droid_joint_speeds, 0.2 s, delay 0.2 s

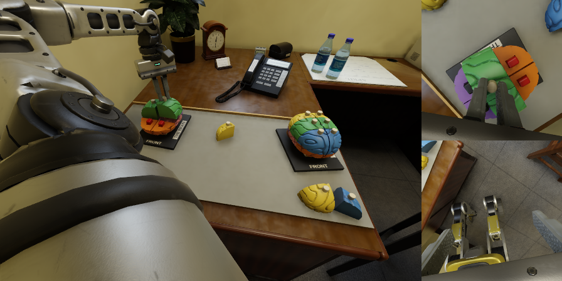R joints 136 48 -98 120 -50 98 -107, 299 -165 1103, 0 0 -100, 0 -100 0, 110. L joints 45 106 -58 85 -69 84 -115, 269 592 911, -1 -16 -99, -100 8 0, 14. Torso joints 356. Base. Head 54 45. Camera 88 66 1231, 41 58 -71, 81 -58 0

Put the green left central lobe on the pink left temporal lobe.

[0.00, 0.00, 0.00, 0.00, 0.00, 0.00, 0.00, 0.00, -0.01, 0.00, -0.04, -0.04, 0.01, -0.03, -0.05, 1.00, 0.000, 0.000, 0.000, 0.00, 0.00, 0.00]
